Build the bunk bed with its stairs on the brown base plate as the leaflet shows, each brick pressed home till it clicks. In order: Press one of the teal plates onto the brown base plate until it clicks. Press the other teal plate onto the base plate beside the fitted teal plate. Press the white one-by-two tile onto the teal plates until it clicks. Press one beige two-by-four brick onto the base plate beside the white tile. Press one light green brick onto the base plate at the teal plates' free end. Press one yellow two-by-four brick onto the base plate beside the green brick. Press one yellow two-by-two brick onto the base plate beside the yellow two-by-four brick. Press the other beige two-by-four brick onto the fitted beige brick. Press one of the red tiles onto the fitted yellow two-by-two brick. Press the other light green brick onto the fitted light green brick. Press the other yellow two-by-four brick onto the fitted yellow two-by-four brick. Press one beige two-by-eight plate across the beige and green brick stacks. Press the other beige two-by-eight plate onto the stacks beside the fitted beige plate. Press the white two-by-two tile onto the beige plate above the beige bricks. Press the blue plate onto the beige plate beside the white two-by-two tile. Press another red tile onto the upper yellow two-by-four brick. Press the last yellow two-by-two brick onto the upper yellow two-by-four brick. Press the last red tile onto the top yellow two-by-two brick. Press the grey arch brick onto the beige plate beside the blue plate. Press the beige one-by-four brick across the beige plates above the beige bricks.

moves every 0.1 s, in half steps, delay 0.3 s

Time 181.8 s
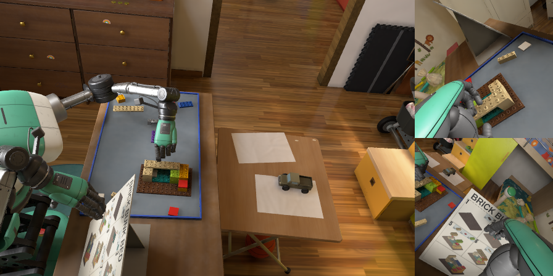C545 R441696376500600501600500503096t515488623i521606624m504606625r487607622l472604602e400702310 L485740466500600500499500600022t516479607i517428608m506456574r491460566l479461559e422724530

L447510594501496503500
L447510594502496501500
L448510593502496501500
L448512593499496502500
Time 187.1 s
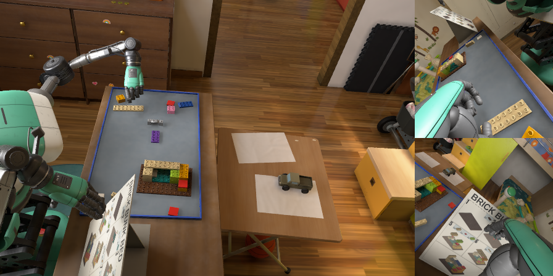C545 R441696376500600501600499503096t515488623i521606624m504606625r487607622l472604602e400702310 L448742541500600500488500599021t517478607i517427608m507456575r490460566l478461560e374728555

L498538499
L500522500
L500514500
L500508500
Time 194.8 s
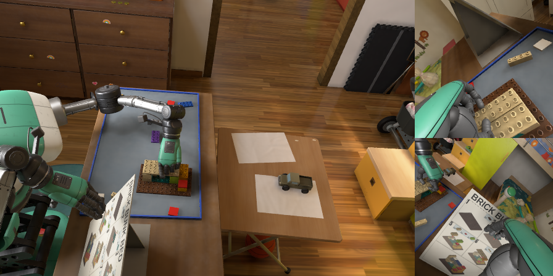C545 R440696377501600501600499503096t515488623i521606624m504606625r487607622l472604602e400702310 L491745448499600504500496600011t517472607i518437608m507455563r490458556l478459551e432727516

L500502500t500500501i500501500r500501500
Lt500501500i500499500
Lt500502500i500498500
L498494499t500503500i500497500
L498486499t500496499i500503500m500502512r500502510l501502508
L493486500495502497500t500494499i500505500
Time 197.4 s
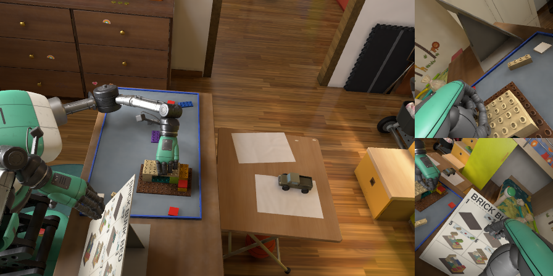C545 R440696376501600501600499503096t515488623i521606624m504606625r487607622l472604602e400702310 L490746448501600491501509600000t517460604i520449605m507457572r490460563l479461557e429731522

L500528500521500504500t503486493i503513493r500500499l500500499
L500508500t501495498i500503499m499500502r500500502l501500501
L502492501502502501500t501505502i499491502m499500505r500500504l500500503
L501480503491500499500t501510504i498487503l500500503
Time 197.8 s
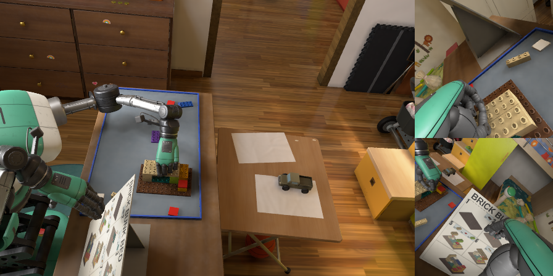C545 R440696376501600501600499503096t515488623i521606624m504606625r487607622l472604602e400702310 L490746448501600502500498600000t517460604i520449605m507457568r490460560l479460555e431728519

L499476502488500497500i498489502m500499504l499500503
L497488501492500498500t500506501m500500502r500500502l500500502
Lm500500502r500500502
Lr500500502l500501501
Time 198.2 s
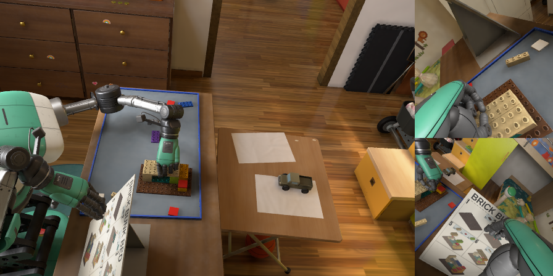C545 R441697377500600501600500503096t515488623i521606624m504606625r487607622l472604602e401702310 L490745448499600505501495600000t518462605i519445606m506457571r490460563l479460556e432727517

hold
L492498498t499506501i499495500
L480490490t499510500i499489500l501500500
L457488478t498511500i498489500e489488514
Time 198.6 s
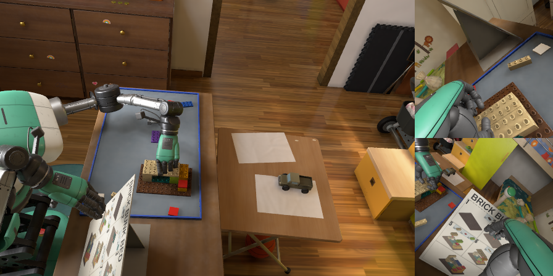C545 R441696376500600501600499503096t515488623i521606624m504606625r487607622l472604602e401702310 L490742448500600500501500600008t518470607i518437608m506457574r490460565l478460559e431728518

L431496463i499493500e484492523
L412504453e481498528
L400514448e483504525
L399518447e482504522
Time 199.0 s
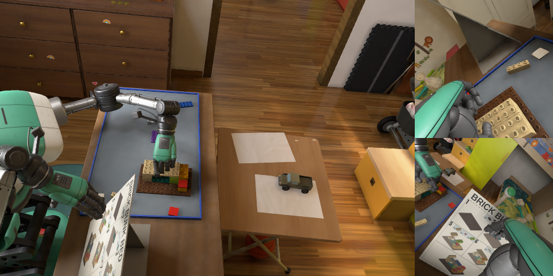C545 R441696377500600501600500503096t515488623i521606624m504606625r487607622l472604602e400702310 L485740446500600500501500600022t517479607i516427608m506457574r490460566l479461559e430727520

L397522446e486500515
L399526447499498502500
L402534449
L415538455
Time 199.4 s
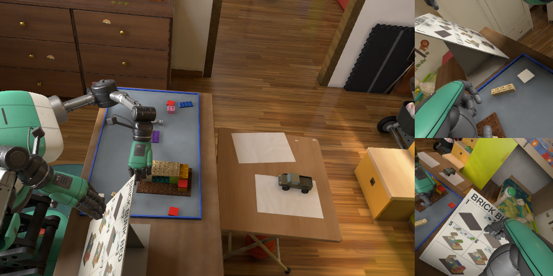C545 R441696377500600501600500503096t515488623i521606624m504606625r487607622l472604602e401702310 L466742436501600500501500600026t516482607i516425608m506457574r490460566l479460559e426728525

L435542465
L457538478
L480530490
L495520497
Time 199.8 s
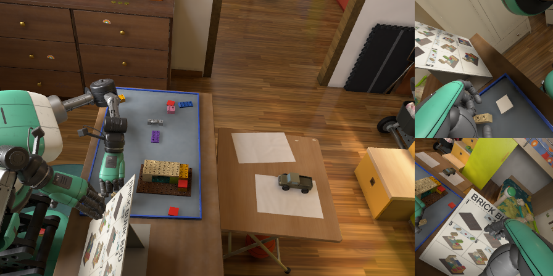C545 R441696376500600501600500503096t515488623i521606624m504606625r487607622l472604602e400702310 L446748427501600500500500600026t516482607i516425608m506457574r490460566l479460559e425729527

L500514500500500500500
hold
hold
hold
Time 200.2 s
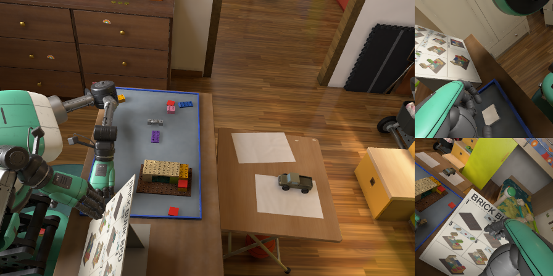C545 R441696377500600501600500503096t515488623i521606624m504606625r487607622l472604602e400702310 L440754424500600500500500600026t516482607i516425608m506457574r490460566l479460559e425731527

L498514499e500494500
L495526497
L497528498
L498520499
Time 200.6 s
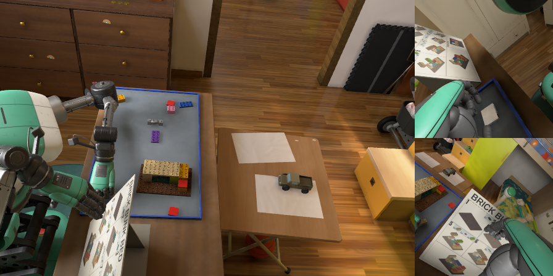C545 R441696377500600501600499503096t515488623i521606624m504606625r487607622l472604602e400702310 L440755424500600500500500600026t516482607i516425608m506457574r490460566l479460559e425732527

L498512499
hold
Lt501500499i500499500
hold
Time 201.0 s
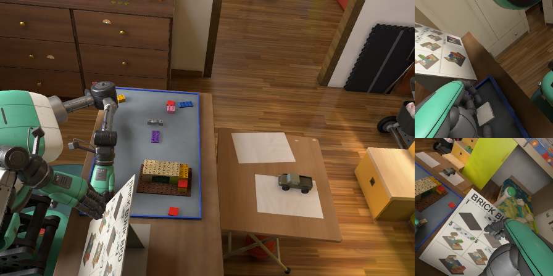C545 R441696377500600501600500503096t515488623i521606624m504606625r487607622l472604602e400702310 L439759424500600500500500600026t516482607i516425608m506457574r490460566l479460559e424733528

hold
L498500499
L500496500t500498500i500502501
L500496500t500496500i500504500
Li500505500
Lt500497500i500505500
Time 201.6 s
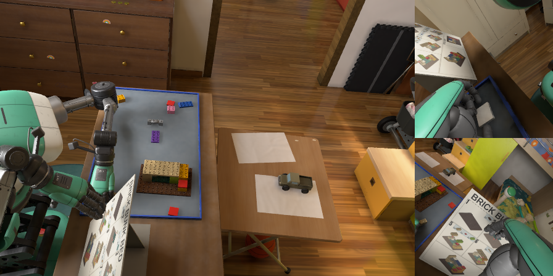C545 R441696377500600501600500503096t515488623i521606624m504606625r487607622l472604602e400702310 L439759424500600500500500600026t517482606i516424607m506457574r490460566l479460559e424733528

Li500505500
Li500505500
Lt501497500i501505500
Lt501496500i501505500
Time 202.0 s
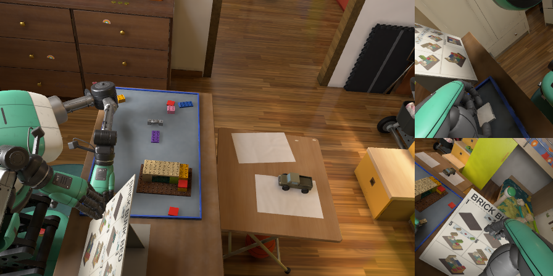C545 R441696377500600501600500503096t515488623i521606624m504606625r487607622l472604602e400702310 L439758424500600500500500600019t517477606i517430608m506457574r490460566l479460559e425733528

Lt500501500i500501500
Lt500497499i500503498m500500499r500500499
Lt500494498i501506497m500500497r500500497l500500497
Lt500491497i501508496
Lm500500497r500500497
Lt501491497i502511496m500500497r500500497l501500498
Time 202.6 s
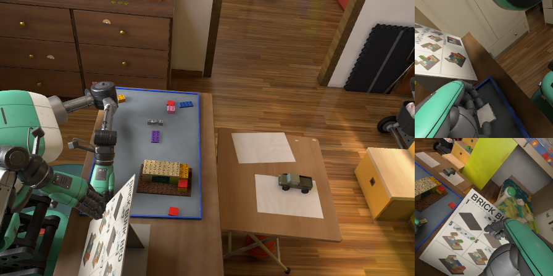C545 R441696377500600501600500503096t515488623i521606624m504606625r487607622l472604602e400702310 L439758424500600500500500600016t517476607i517434608m506457574r490460565l479460559e425733528

Lm500500497l501499498
Lm500500497r500500497l500499498
hold
L500500500m500500497r500499497l500500498
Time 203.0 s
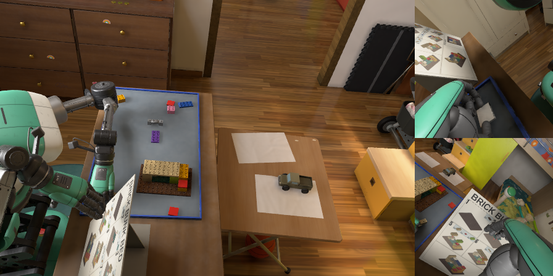C545 R441696377500600501600500503096t515488623i521606624m504606625r487607622l472604602e400702310 L439758424500600500500500600015t517475607i517433608m506457570r490460561l479460556e425733528

L500494500
L500484500t500491496m500500497l500499498
L498480499
L498486499m500499498r499499499
